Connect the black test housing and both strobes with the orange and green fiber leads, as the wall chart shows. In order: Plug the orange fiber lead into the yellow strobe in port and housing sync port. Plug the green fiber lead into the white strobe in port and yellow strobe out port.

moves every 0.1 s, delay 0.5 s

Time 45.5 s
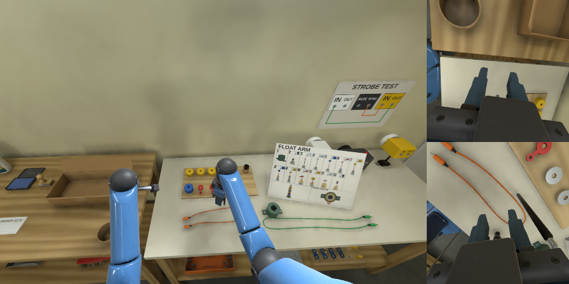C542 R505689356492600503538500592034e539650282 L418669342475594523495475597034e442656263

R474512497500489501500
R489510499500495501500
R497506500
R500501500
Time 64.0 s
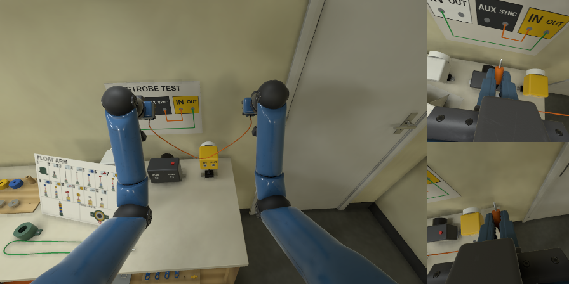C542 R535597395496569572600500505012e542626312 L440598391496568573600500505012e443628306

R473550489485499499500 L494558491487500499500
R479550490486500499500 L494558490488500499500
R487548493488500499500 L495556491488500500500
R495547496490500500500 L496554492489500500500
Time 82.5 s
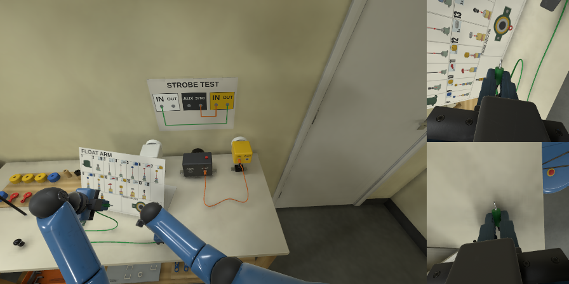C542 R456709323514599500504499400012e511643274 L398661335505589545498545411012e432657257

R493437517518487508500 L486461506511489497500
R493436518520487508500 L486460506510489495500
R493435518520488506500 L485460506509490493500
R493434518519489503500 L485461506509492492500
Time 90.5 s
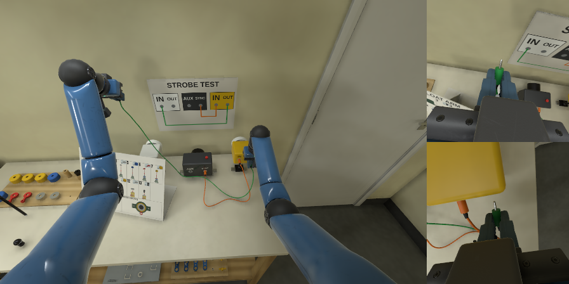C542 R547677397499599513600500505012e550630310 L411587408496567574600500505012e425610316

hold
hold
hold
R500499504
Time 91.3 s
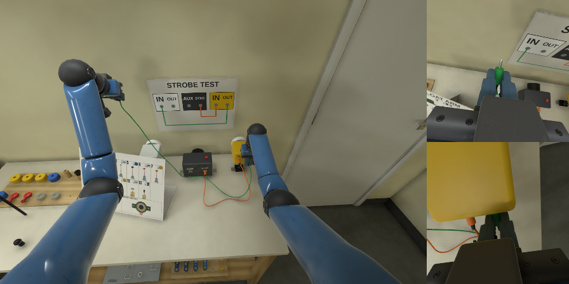C542 R545678402499599513600501505012e550625315 L410587408496567574600500505012e425610316

R499501511
hold
hold
hold
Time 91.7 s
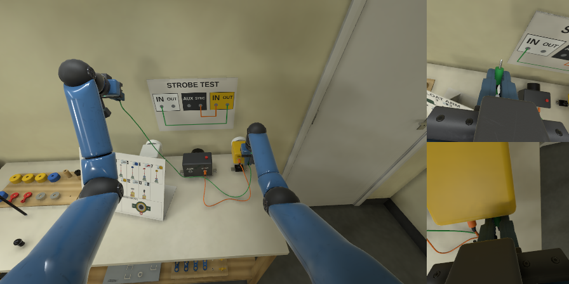C542 R545678403499599513600501505012e549623316 L410587408496567574600500505012e425610316

R500501505
R500501502
R500501500
R499500498
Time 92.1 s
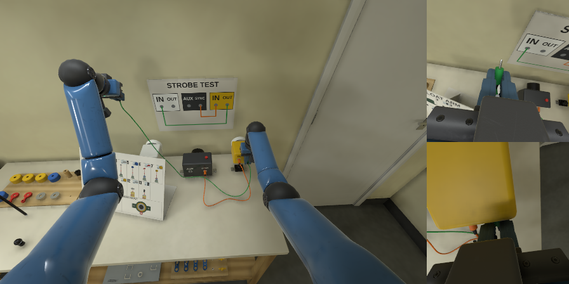C542 R545678405499599512600500505012e549620318 L410587408496567574600500505012e425610317

R499500498
R499500498
hold
hold
R499500499
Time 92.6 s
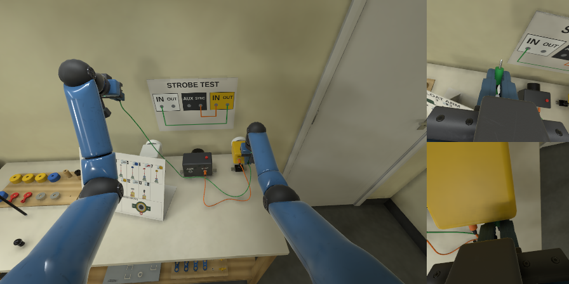C542 R545678404499599513600500505012e549622316 L410587408496567574600500505012e425610316

R499500501500500500515
hold
hold
hold
R500499500500500500519
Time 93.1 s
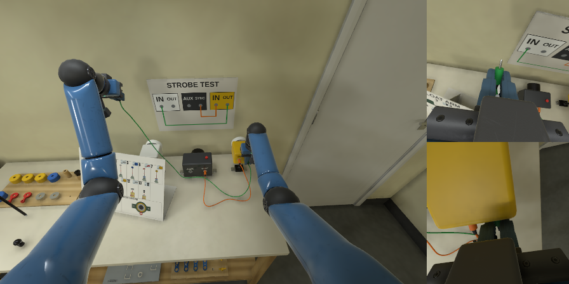C542 R545678403499599514600500505012e549623315 L410587408496567574600500505012e425610316

R501494498
R499488495500499500500
R492482490502497503500
R482478485504495506500
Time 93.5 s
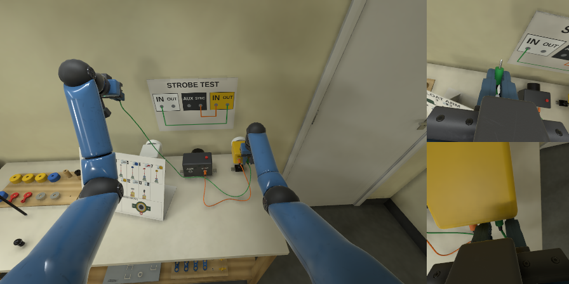C542 R545678404499599514600500505027e549623316 L410587408496567574600500505012e425610316

R467480479506492510500
R454482474509488515500
R447484470510485517500
R444485469509483518500
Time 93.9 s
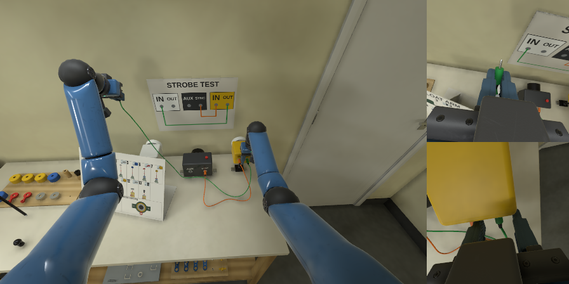C542 R544676403499599514600500505046e549624315 L410587408496567574600500505012e425610316

R443488469508482519500
R443491470508482519500
R442499474507482518500
R441507478506482517500
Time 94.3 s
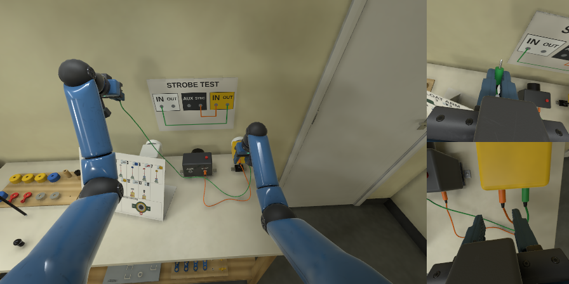C542 R531667395482596523597514518046e548635305 L410587408496567574600500505012e425610316

R440513480506482517500
R441517481505483516500
R441518482504483515500
R442518481504482515500
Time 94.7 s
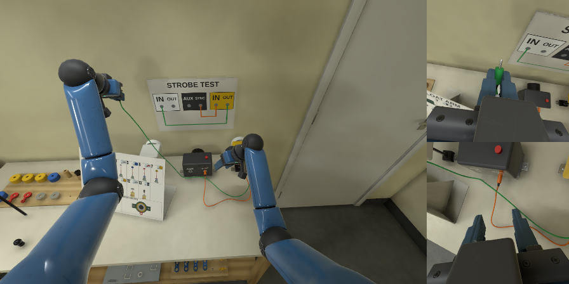C542 R506661381451583526582534546046e546644293 L410587408496567574600500505012e425610316

R444518481504482515500
R449516483504484514500
R462512487503488510500
R476508492501492506500
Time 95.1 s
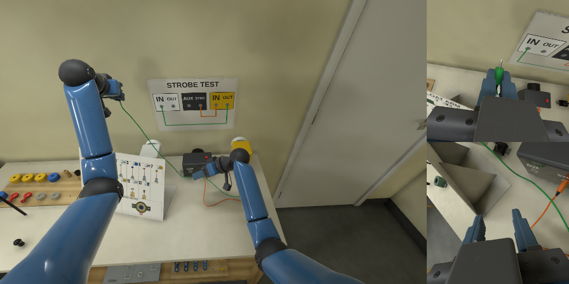C542 R480666372427566516557546568046e542647288 L410587408496567574600500505012e425610316

R488504496500496503500
hold
R500499499
hold
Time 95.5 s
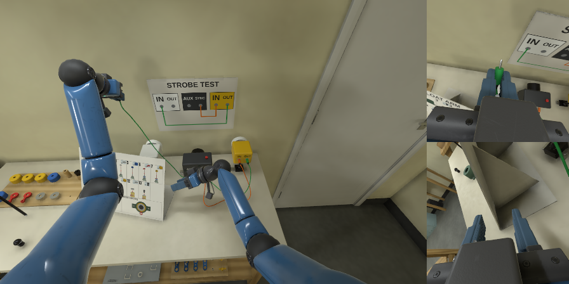C542 R456674365412548498526551582046e535644291 L410587408496567574600500505012e425610316

R499500500
R495500501
R490500502
R483500503501500500500
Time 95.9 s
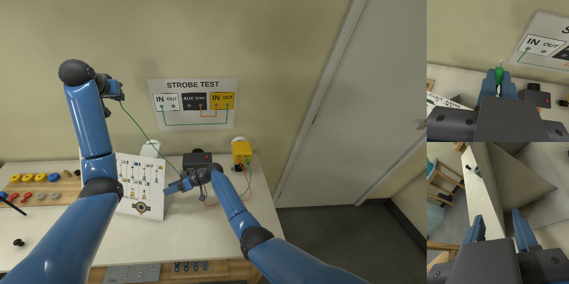C542 R449676362410543492517551584046e532641294 L410587408496567574600500505012e425610316

R477500504
R477500504
R481500503
R488499502
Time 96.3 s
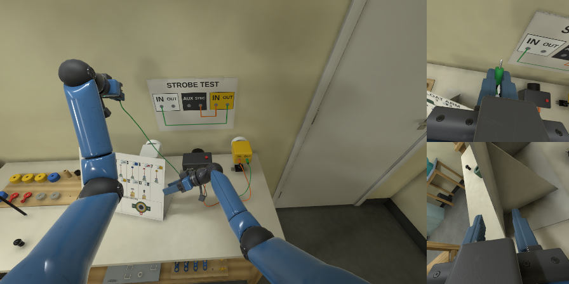C542 R448676363410543492517551584046e531641294 L410587408496567574600500505012e425610316

R494499502500500500500
R498499501
hold
hold
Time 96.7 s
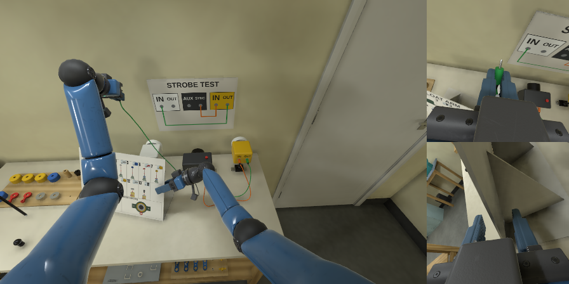C542 R439676364410543492517550585046e526636298 L410587408496567574600500505012e425610316

R500500500500500500460
R500500500500500500460
R500499500500500500460
R500499499500500500460
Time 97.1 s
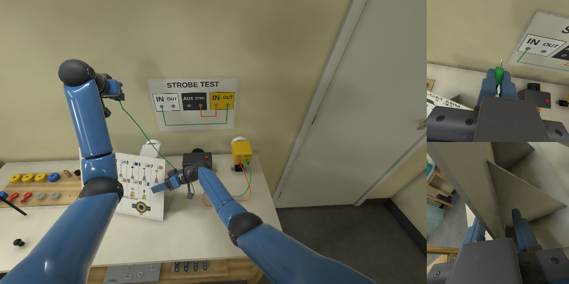C542 R435676365410543492516550585046e523633300 L410587408496567574600500505012e425610316

hold
hold
hold
hold
hold
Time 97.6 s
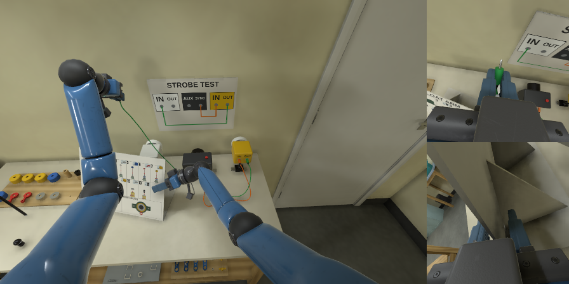C542 R435676365410543492516550585026e523632300 L410587408496567574600500505012e425610316

hold
R504500499
R510500497
R517500495500499500500
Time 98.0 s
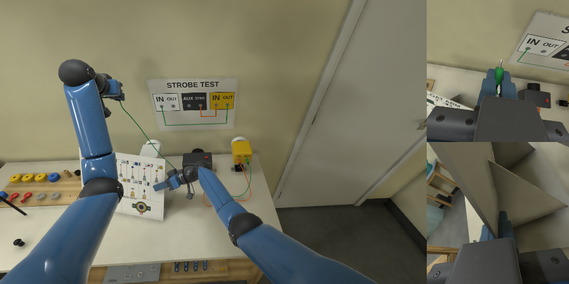C542 R435676365410543492516550585007e523633300 L410587408496567574600500505012e425610316

R523500493
R526500492499499500500
R527500491499498500500 L500500499
R524500488 L499506498499500500500
R519501485499498500500 L497514495497500500500
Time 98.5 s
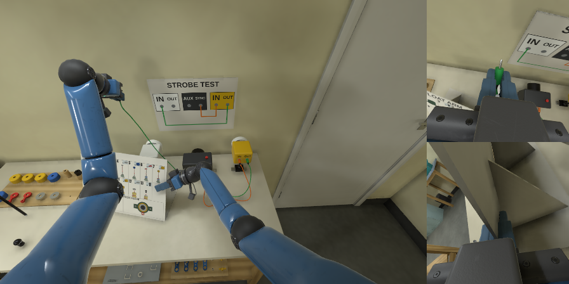C542 R438676364410543492516550585007e525635299 L411587408496567574600500505012e425610316

R512501479499497500500 L495526490494500500500
R506501473500496500500 L492537486491500499500
R502501470500496500500 L491544484489500499500
R501501469499496500500 L490546483489500499500
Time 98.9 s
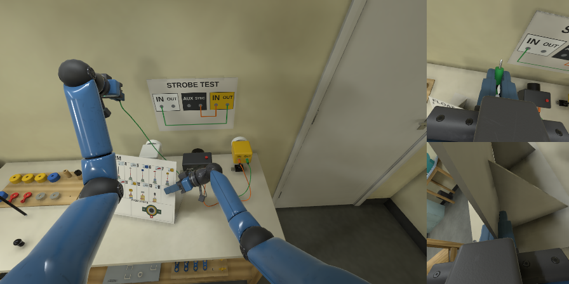C542 R449676361410543490514550585007e531641294 L410588408496567574600500505012e425610316

R501500469499496500500 L491547482489500500500
R501500469499495500500 L491546483489500500500
R501500470499495500500 L491544484489500499500
R501500473499496500500 L492541484490500499500
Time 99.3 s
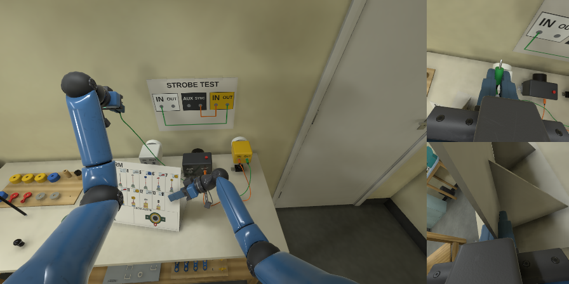C542 R454676351411543487511550586007e536647286 L408601403497575566600500505012e424615313

R500500480 L494531488492500500500
R500500486500498500500 L496519492495500500500
R500500493 L499508496
L500502499
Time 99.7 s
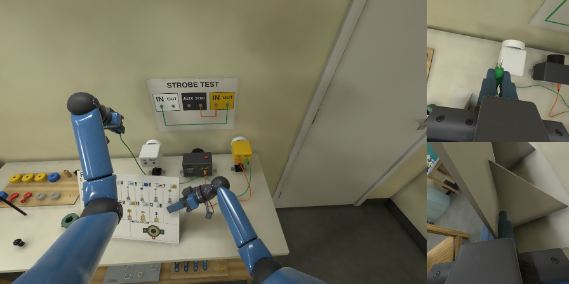C542 R455676338412543482507550586007e539652276 L404622396497585553600500505012e424623307

hold
hold
hold
hold
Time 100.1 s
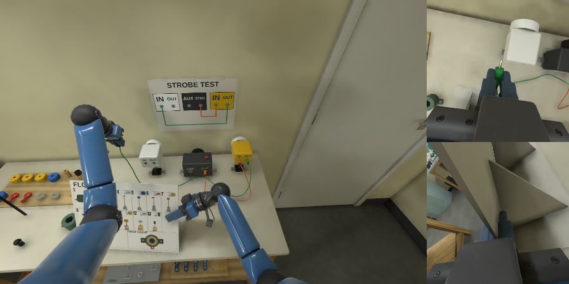C542 R455676330412543480505550586007e540655270 L401634391498590544600500505012e423627304

hold
L499499500
hold
hold
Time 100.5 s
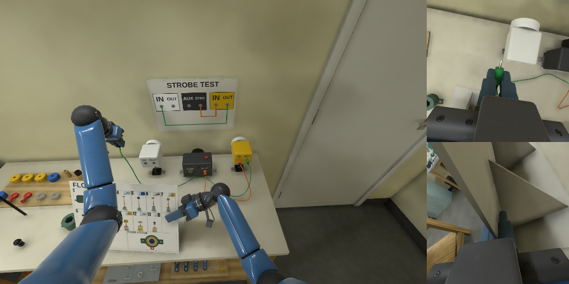C542 R455676330412543480504550587007e540655270 L401634391498590544600500505012e423628303

hold
L501507498498500500500
L501516497496500500500
L500529495493500500500
L500540493491500499500
L500546491489500499500
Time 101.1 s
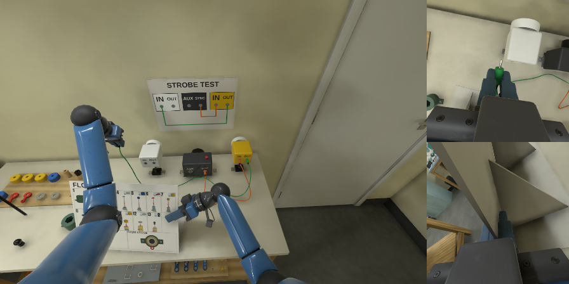C542 R455676330412543480504550587007e540655270 L401634391498590544600500505012e423627303

L500548491488500500500
L500546491489500500500
L501542492490500499500
L501531494493500499500
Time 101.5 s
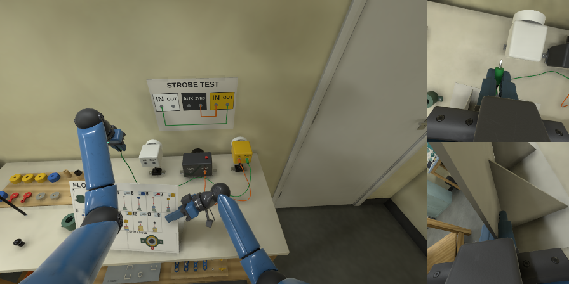C542 R455676330412543480504550587007e540655270 L401641390498592538600500505012e424629303

L500519496496500500500
L500509497498500500500
L500502499499500500500
hold
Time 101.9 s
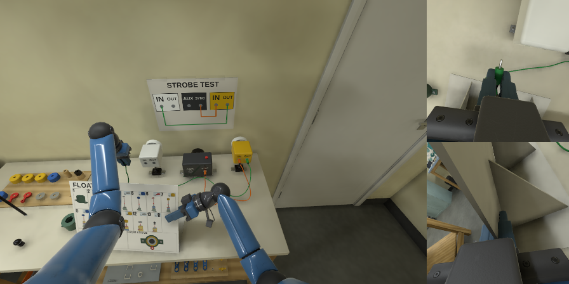C542 R455676330412543480504550587007e540655270 L401662386499598522600500505012e425630301

hold
L506501502
L513503504
L520506507
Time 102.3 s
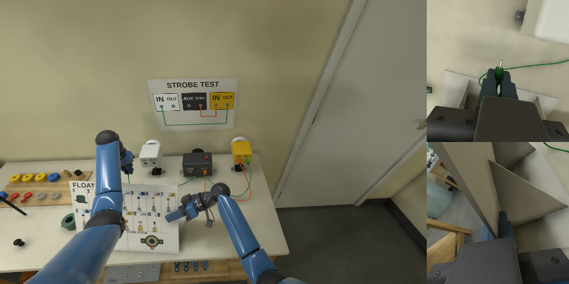C542 R455676330412543480504550587007e540655270 L401672384499599514600500505012e425630301

L525508510
L524509512
L518509513
L509506512
